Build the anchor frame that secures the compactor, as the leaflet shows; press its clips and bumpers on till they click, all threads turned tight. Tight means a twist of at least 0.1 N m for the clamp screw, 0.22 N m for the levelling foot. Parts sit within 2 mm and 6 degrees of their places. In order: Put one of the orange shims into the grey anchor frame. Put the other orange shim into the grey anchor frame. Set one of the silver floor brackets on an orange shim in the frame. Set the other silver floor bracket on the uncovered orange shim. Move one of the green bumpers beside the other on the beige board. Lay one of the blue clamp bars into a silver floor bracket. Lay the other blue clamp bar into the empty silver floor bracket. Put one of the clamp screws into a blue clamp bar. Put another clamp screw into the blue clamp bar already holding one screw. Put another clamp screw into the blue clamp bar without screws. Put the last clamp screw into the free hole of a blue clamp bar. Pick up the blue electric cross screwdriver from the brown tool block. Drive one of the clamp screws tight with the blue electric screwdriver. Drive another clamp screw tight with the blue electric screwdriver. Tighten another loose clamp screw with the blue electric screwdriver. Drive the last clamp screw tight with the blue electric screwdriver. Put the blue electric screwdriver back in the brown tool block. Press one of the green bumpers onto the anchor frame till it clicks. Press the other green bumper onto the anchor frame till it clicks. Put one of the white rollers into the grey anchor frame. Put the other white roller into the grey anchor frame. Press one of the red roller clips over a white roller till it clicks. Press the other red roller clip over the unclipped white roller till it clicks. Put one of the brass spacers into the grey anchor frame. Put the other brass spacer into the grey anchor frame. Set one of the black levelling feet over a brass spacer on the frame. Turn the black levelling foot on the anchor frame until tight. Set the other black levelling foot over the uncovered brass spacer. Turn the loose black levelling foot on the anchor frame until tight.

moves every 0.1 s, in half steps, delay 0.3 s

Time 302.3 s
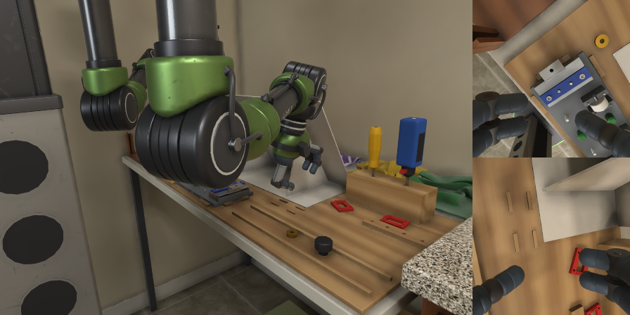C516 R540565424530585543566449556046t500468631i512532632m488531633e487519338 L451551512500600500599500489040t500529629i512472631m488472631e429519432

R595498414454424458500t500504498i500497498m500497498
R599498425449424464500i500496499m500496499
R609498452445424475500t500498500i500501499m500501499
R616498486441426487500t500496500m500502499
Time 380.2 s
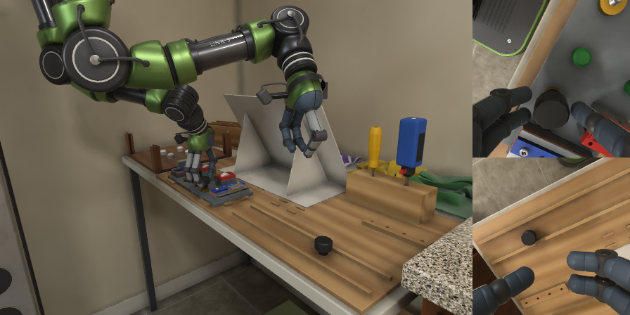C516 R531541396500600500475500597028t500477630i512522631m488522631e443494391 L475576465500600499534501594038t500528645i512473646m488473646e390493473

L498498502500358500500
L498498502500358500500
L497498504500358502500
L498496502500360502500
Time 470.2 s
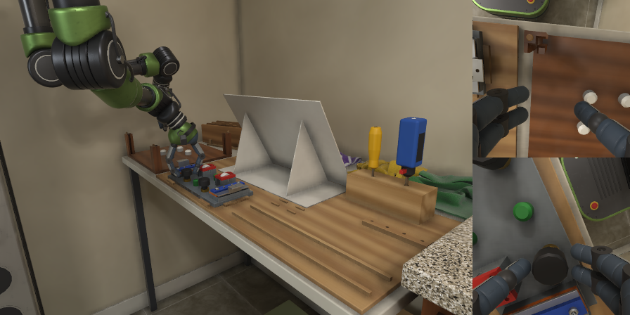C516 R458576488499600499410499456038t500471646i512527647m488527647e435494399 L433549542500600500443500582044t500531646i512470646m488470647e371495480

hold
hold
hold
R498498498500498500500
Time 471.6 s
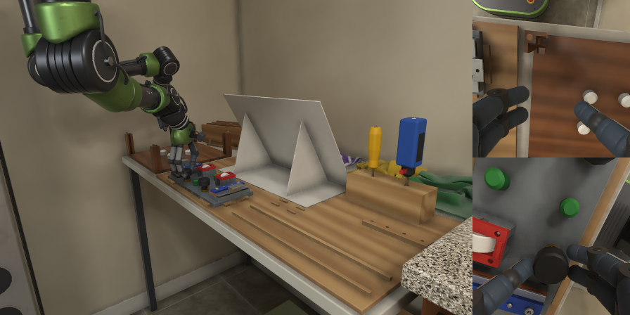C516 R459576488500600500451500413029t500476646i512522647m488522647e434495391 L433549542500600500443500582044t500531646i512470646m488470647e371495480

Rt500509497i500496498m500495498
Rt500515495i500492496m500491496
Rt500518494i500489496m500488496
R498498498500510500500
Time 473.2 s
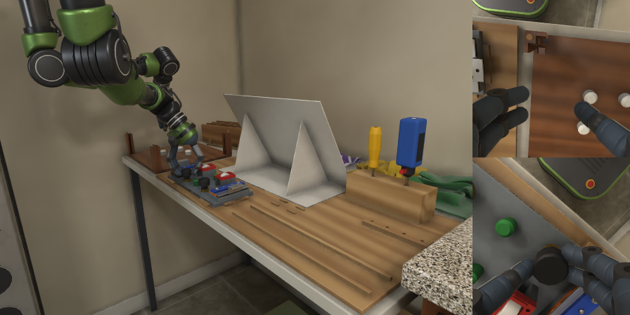C516 R458576488499600501407499537025t500477645i512518646m488519646e436492413 L433549542500600500443500582044t500531646i512470646m488470647e371495480

R500498498498642502500
R498498498498644502500
R498498498498642502500
R499498496498642502500
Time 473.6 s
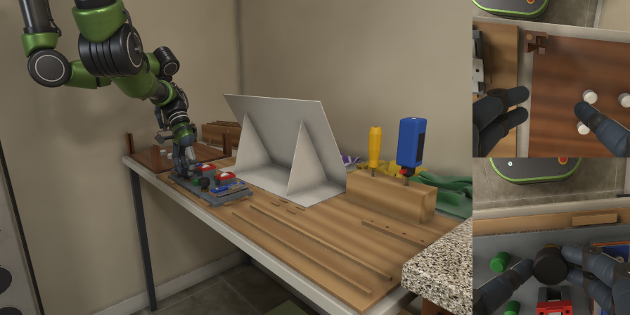C516 R458576488500600501459499591025t500477645i512518646m488519646e439488424 L433549542500600500443500582044t500531646i512470646m488470647e371495480

R501498496498642502500
R499498496498642502500
R499498496500642500500
R499498496500642500500
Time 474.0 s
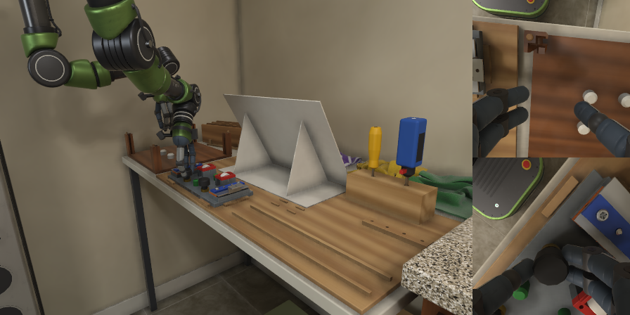C516 R459576488500600501534499594025t500477645i512518646m488519646e444486427 L433549542500600500443500582044t500531646i512470646m488470647e371495480

R499498496500642502500
R499498496500642502500
R498498498500642502500
R498498498500642502500
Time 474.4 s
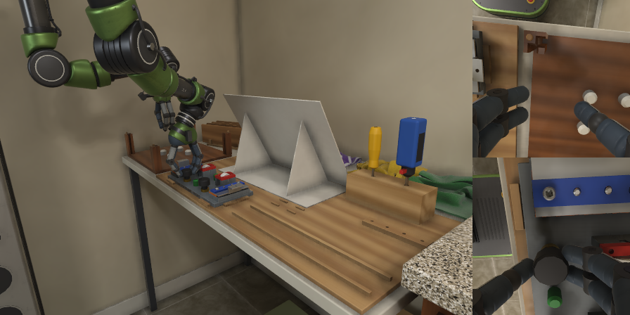C516 R459576488501600500590499544025t500477645i512519646m488519646e445489420 L433549542500600500443500582044t500531646i512470646m488470647e371495479

R499498496502642500500
R499498496502642500500
R499498496502642500500
R499500496502642500500
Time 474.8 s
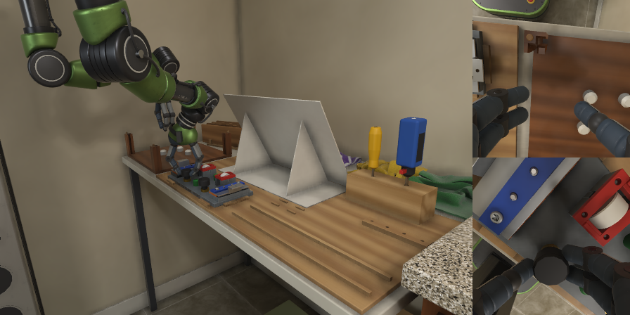C516 R459576488501600499595499469025t500477645i512519646m488519646e442493408 L433549542500600500443500582044t500531646i512470646m488470647e371495480

R499498496502636500500
R499498496502628498500
R498498498502606498500
R498498498502570498500
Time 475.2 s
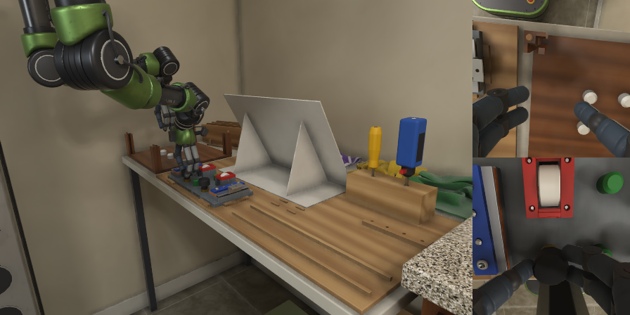C516 R459577488500600499547499412025t500477645i512518646m488519646e437495396 L433549542500600500443500582044t500531646i512470646m488470647e371495480

hold
hold
hold
R498498498
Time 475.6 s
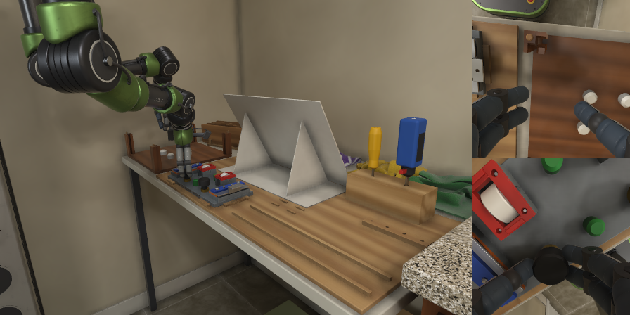C516 R459576488500600500502500400025t500477645i512518646m488519646e435495391 L433549542500600500443500582044t500531646i512470646m488470647e371495480

hold
Rt500512496i500492497m500490496
Rt500505499i500497499m500496499
Rt500499500i500501500m500501500
Rt500498500i500502500m500502500
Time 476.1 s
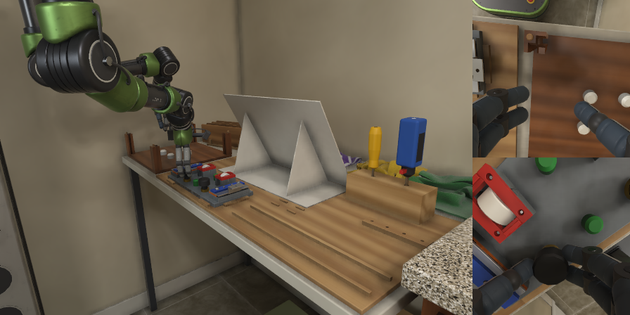C516 R459576488500600500501500400029t500474645i512520646m488520647e435495391 L433549542500600500443500582044t500531646i512470646m488470647e371495480

Rt500497500i500503500m500503500
Rt500497500i500504500m500504500
Ri500503500m500503500
Rt500499500i500504500m500504500
R500500498500496500500t500501500i500504500
R500500498500468500500t500501500m500503500
R498500498500434500500
R498498500500402500500t500499500
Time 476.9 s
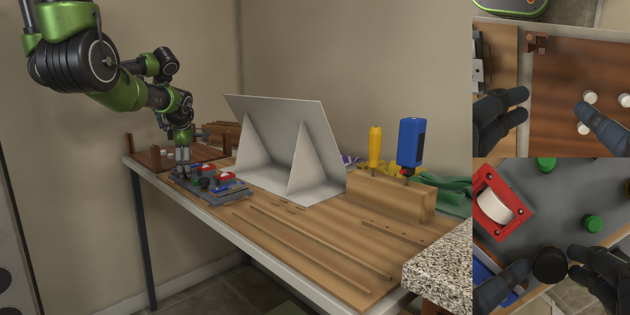C516 R458576488500600500501500400036t500472645i512524646m488525647e435495391 L433549542500600500443500582044t500531646i512470646m488470647e371495480

R498498500500380500500
R500498502502368502500
R500496502502362502500
R500496502502362502500
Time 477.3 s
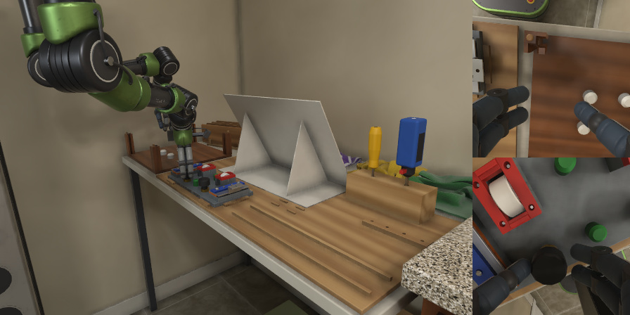C516 R459577487501600499535499406038t500472645i512527646m488527647e436495395 L433549542500600500443500582044t500531646i512470646m488470647e371495480

R498496502502362502500
R498498500500362502500
R498498500500360502500
R498498500500360502500
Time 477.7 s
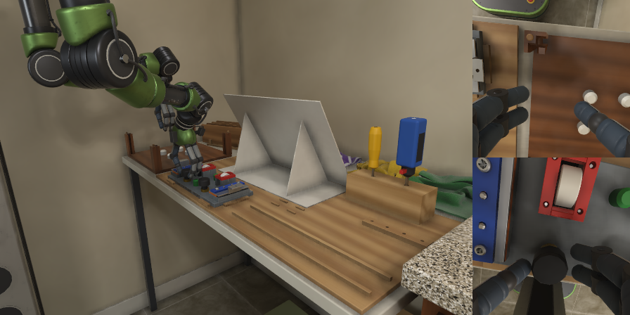C516 R459577488501600500589499454038t500472645i512527646m488527647e441493406 L433549542500600500443500582044t500531646i512470646m488470647e371495480

R498496500498360502500
R498496498498362502500
R498496498498362500500
R496498497498362500500
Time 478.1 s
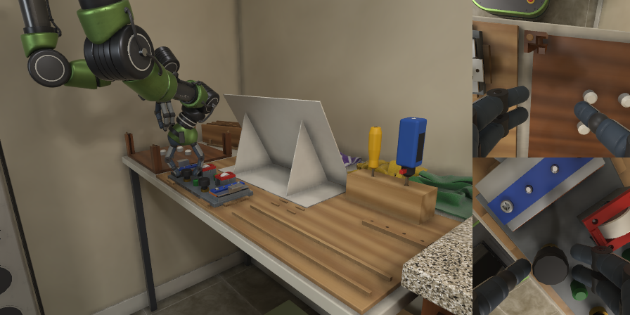C516 R459577488501600501593499536038t500472645i512527646m488527647e445489419 L433549542500600500443500582044t500531646i512470646m488470647e371495480

R496498497500362500500
R496498497498384502500
R498496498498424502500
R498498498498462500500
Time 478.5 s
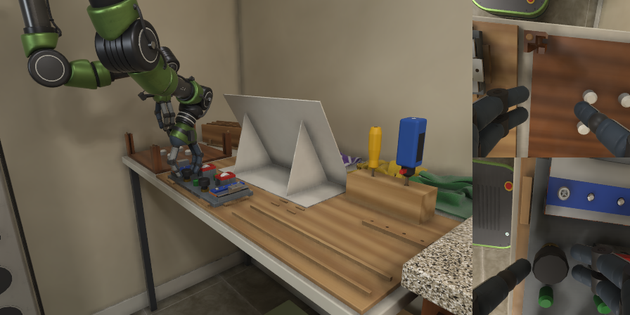C516 R459577488501600501552499586038t500472645i512527646m488527647e444486427 L433549542500600500443500582044t500531646i512470646m488470647e371495480

hold
hold
hold
Rt500504500i500496500m500496500
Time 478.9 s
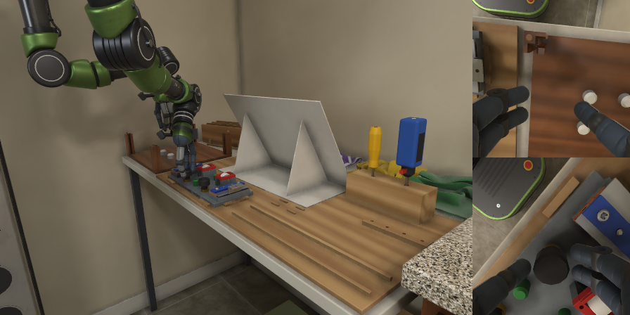C516 R458576488500600500512500599038t500472645i512527646m488527647e443486428 L433549542500600500443500582044t500531646i512470646m488470647e371495480

Rm500495500
Rt500504500i500496500m500495500
Rt500504500i500496500m500495500
Rt500504500i500496500m500495500
Rt500499500i500496500m500499500
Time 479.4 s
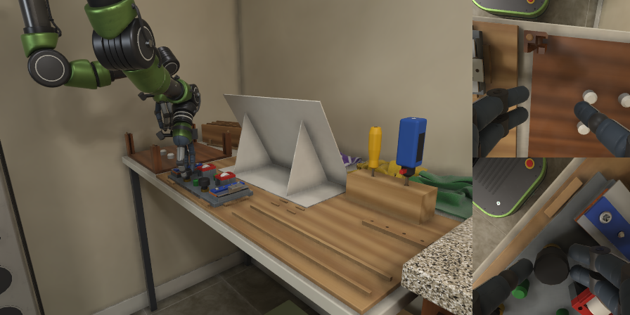C516 R458576488500600500511500599032t500475645i512524646m488524647e443486428 L433549542500600500443500582044t500531646i512470646m488470647e371495480

Ri500496500
Rt500506498i500497499m500495498
Rt500513496i500494498m500490497
Rt500513496i500493497
R500498498500506500500
R500498498500540500500t500511497
R500498498500578500500
R500498498502610500500
